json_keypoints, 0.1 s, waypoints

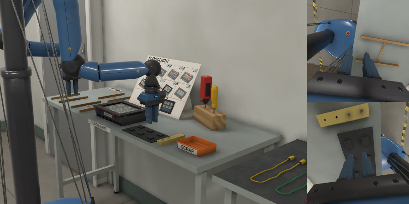R 386 -321 75, 0 1 -100, -97 -26 -1, 21. L 170 230 98, 0 0 -100, 97 25 0, 28. Base. Camera -240 -1707 557, 40 88 -26, 91 -41 0
{"right": {"points": [385.7, -322.6, 195.3, 406.0, -316.2, 75.5, 366.6, -326.7, 75.2]}, "left": {"points": [169.6, 229.2, 218.1, 193.2, 235.8, 98.2, 146.3, 223.5, 98.1]}, "base": [0.0, 0.0, 0.000]}

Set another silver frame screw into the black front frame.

{"right": {"points": [409.0, -397.0, 188.3, 429.6, -392.0, 68.4, 390.2, -402.5, 68.2]}, "left": {"points": [170.4, 229.8, 218.2, 193.4, 235.8, 98.1, 146.7, 223.0, 98.3]}, "base": [0.4, 0.6, 0.000]}
